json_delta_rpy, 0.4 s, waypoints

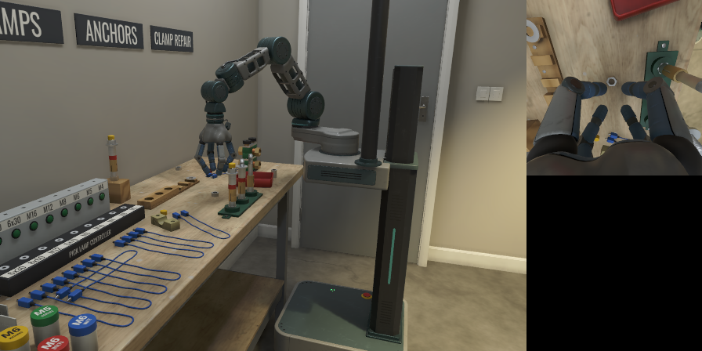R 438 298 101, 0 0 -100, -68 73 0, 41, tips 0 -30 157, 30 0 158, 0 30 157, -30 0 158. Base. Camera -161 1585 452, 30 -92 -26, -95 -32 1

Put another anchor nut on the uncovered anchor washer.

{"arm": {"position": {"x": 6.3, "y": -2.1, "z": -82.2}, "rotation": {"roll": 0.3, "pitch": -0.1, "yaw": 4.6}, "thumb": {"thumb_x": 0.0, "thumb_y": -0.2, "thumb_z": 0.1}, "index": {"index_x": 0.4, "index_y": 0.0, "index_z": 0.1}, "middle": {"middle_x": 0.0, "middle_y": 0.4, "middle_z": 0.1}, "ring": {"ring_x": 0.3, "ring_y": 0.0, "ring_z": 0.1}}, "base": {"forward": 0.2, "left": 0.0, "turn_left": 0.0}}
